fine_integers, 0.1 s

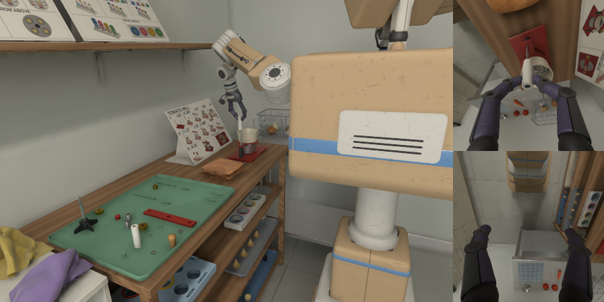R 284 14 329, 0 0 -100, 0 100 0, 126, tips 0 -74 146, 0 74 147. L 446 614 219, 29 -9 -95, 30 96 0, 13, tips 0 14 146, 0 -16 146. Base. Camera -770 26 518, 83 46 -33, 47 -88 -5
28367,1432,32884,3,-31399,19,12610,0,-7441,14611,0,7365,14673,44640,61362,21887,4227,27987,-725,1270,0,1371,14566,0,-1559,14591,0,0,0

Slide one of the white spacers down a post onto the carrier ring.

28369,1444,32875,4,-31400,22,12610,0,-7436,14613,0,7360,14675,44613,61394,19266,4227,27976,-726,0,0,14,13996,0,512,13659,-1,-2,0
